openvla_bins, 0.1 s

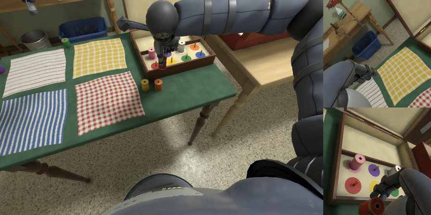R 2 -179 551, 0 54 84, 15 -83 53, 24, tips 15 28 124, 23 66 125, 6 67 125, -10 43 56, -22 42 51. L -278 -252 334, 0 53 85, 21 83 -52, 96, tips 15 12 123, 21 -106 124, 4 -106 125, -13 -107 122, -28 -104 102. Base. Head -12 58. Camera 1302, 0 -53 -85

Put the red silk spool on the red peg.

123 118 135 128 133 135 23 128 128 128 128 128 128 128 128 128 128 128 128 128 128 128 128 128 128 128 128 128 255 128 128 128 128 128 128 128 128 128 128 128 128 128 128 128 128 128 128 128 128
